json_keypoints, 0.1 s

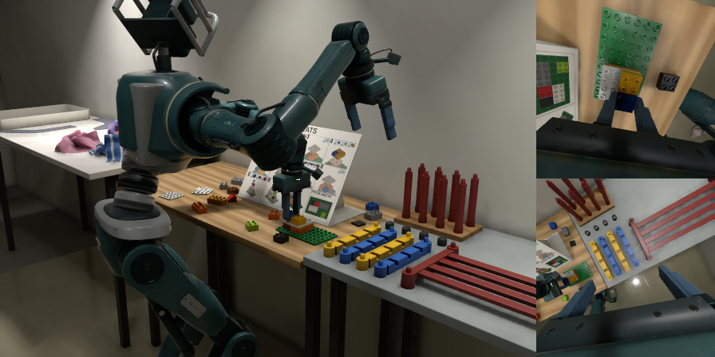R 348 -470 365, 34 0 -94, 0 -100 0, 110. L 349 -119 58, -1 1 -100, -97 -24 1, 30. Base. Camera -401 -1376 584, 45 85 -28, 88 -47 -1
{"right": {"points": [307.5, -469.5, 478.0, 347.8, -404.8, 364.8, 347.7, -534.8, 365.1]}, "left": {"points": [350.5, -119.6, 177.6, 324.5, -124.7, 57.9, 373.5, -112.7, 57.3]}, "base": [0.0, 0.0, 0.000]}

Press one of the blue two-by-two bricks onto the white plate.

{"left": {"points": [350.6, -119.6, 170.6, 339.3, -121.1, 50.7, 358.7, -116.3, 50.5]}, "base": [-0.1, -0.1, 0.000]}
